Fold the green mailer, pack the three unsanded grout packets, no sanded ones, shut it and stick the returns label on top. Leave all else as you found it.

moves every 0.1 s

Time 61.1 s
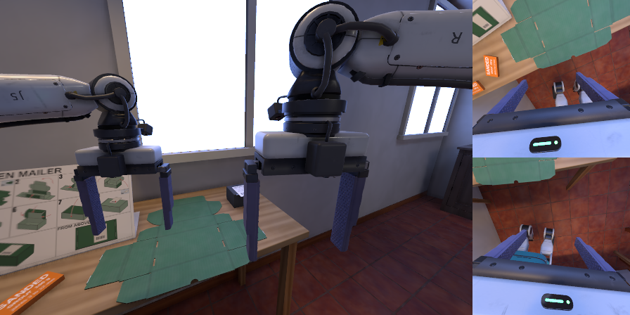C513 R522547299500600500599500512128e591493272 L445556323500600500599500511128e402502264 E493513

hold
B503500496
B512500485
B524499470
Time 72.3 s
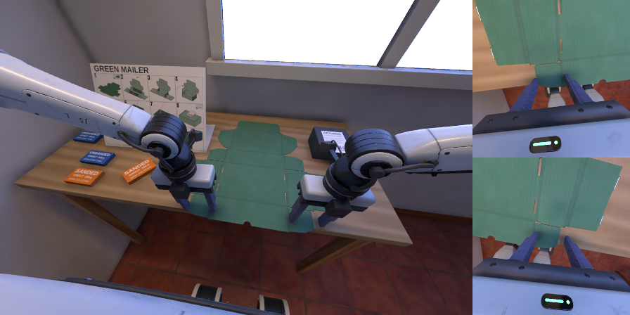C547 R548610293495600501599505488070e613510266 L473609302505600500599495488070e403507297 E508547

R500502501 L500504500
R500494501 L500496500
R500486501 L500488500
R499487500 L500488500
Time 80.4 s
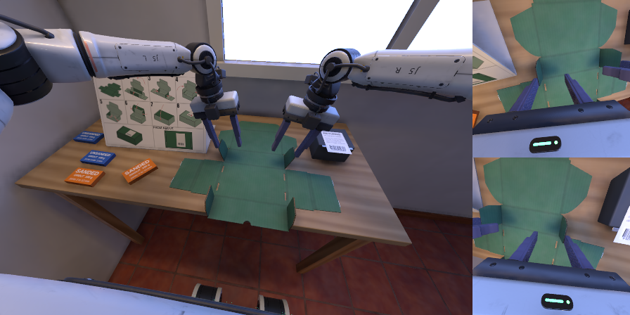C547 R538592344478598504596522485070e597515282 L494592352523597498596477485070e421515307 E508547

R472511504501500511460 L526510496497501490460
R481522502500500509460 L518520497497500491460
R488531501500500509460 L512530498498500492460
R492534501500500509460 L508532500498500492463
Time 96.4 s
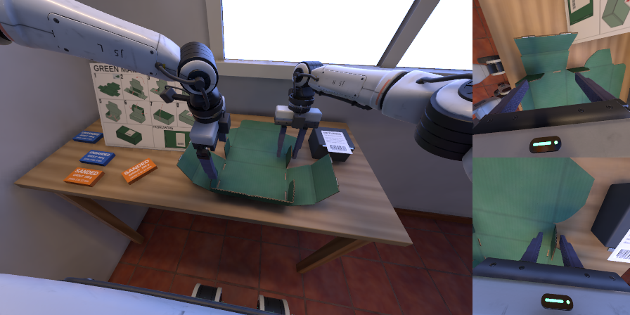C547 R545604350497598482599500484045e573527293 L485588333503598519516481597124e417495297 E508547

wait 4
R500501501
hold
hold
R500501501500500500460
R500501501500500500460
R500501501500500500460
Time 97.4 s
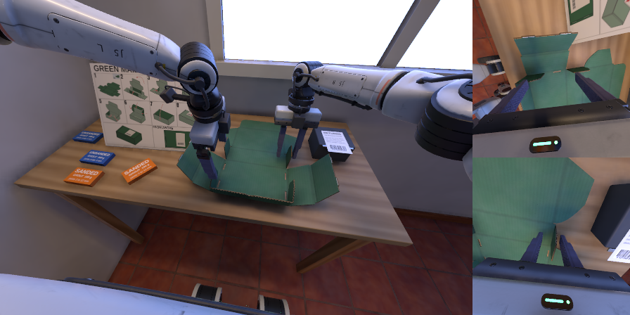C547 R545604350497598483599500484039e573527293 L485588333503598519516481597124e417495297 E508547

hold
R500501500500500500472
hold
hold
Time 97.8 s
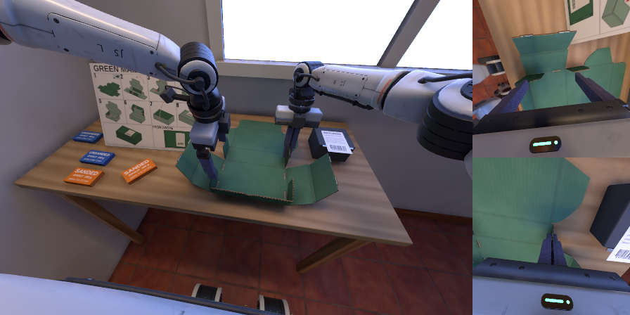C547 R545604350498599483599500483003e574527292 L485588333503598518516481597124e417495297 E508547

hold
R498501499500499500500
R501500498505501499500
R503498496511503498500
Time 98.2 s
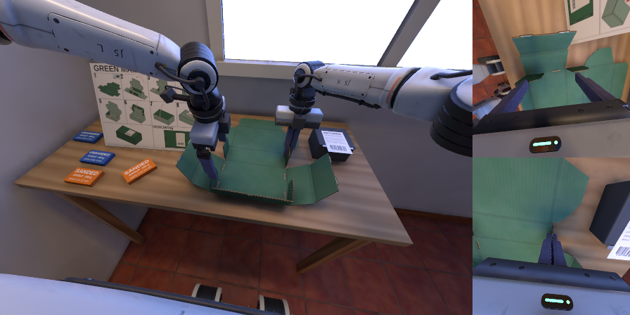C547 R546604350499599489598499481002e577525292 L485588333503598519516481597124e417495297 E508547

R504496495517502497500e537469482
R503495495520501496500
R502495494523500495500
R502494493527500494500
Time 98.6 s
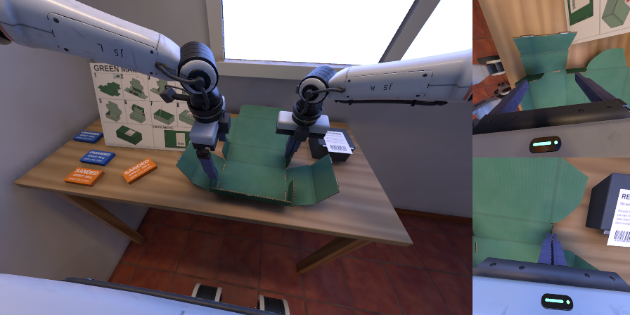C547 R546601347505598522598500480002e590511283 L485588333503598519516481597124e417495297 E508547

R501495491528500494500e517478482
R501496490528500493500e512490489
R500497489528499493500e510506497
R500499489528499494500e505516504
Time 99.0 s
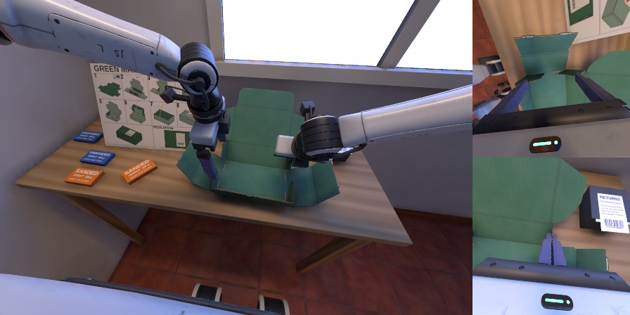C547 R545598342513578561598500479002e596506278 L485588333503598519516481597124e417495297 E508547

R499500489528499494500
R499502490526500494500
R498502492520500495500 L500509503500500500500
R499502496509500498500 L501512506496501501500
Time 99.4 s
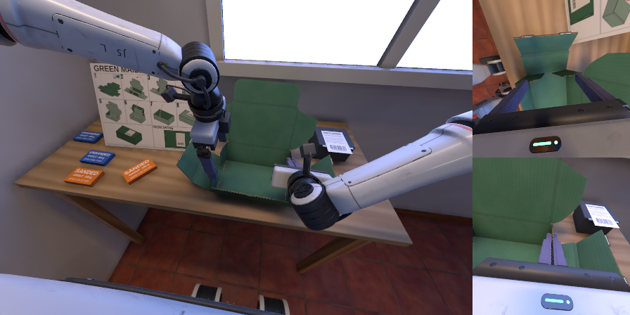C547 R544597338517550585598500480002e591516285 L485588333502599516516484597124e418496297 E508547

R500502500501500499500 L502514508492502501503
L502515509490503502500
L501513507493502501500
L501510504498501500500
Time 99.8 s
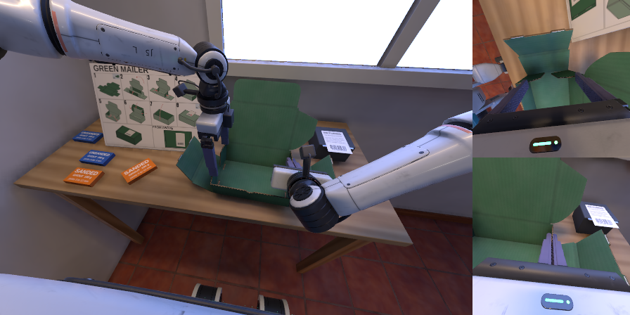C547 R544597338517550585598500480002e590516285 L486591336500600501520499598127e422502302 E508547

L500507502
hold
R500502500500500500500
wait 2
R500502500500500500540
R500502500500500500540
R500502500499500500540
